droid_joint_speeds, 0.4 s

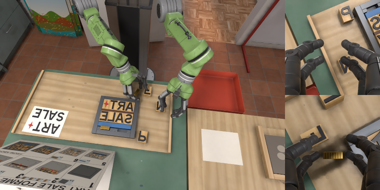R joints -35 -26 70 53 38 -82 84, 444 134 42, 23 45 -86, 89 -45 0, 50, tips 18 -34 147, 18 33 147, -18 33 147, -18 -33 147. L joints 19 -29 82 53 52 -102 79, 553 273 122, 45 -21 -87, -42 -91 0, 31, tips 18 23 146, 18 -24 146, -18 -23 146, -18 24 147. Torso joints 782. Base. Camera 834 180 751, -47 -3 -88, -12 99 3

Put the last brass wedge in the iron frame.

[0.00, 0.01, -0.01, -0.01, 0.00, 0.01, -0.01, 0.67, 0.000, 0.012, 0.000, 0.000, -0.013, 0.000, 0.000, -0.013, 0.000, 0.000, 0.013, 0.000, 0.00, 0.00, 0.00, 0.00, 0.00, 0.00, 0.00, 0.75, 0.000, 0.000, 0.000, 0.000, 0.000, 0.000, 0.000, 0.000, 0.000, 0.000, 0.000, 0.000, 0.000, 0.000, 0.000, 0.000]
